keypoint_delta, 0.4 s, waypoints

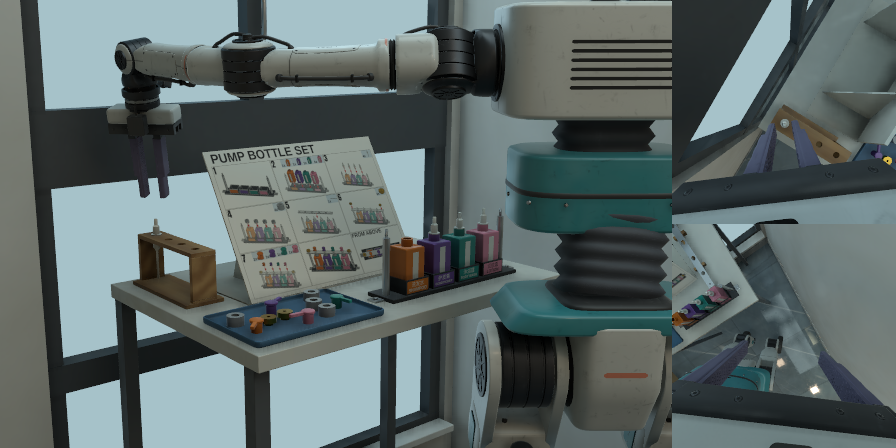R 610 44 1604, 0 100 0, 100 0 0, 128. L -350 277 1629, 4 98 19, 98 0 -19, 29. Base. Camera 465, 0 21 98, 100 0 0

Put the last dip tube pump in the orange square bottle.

R500500500500500500500500500 L501569501499500501499500501 B500500500
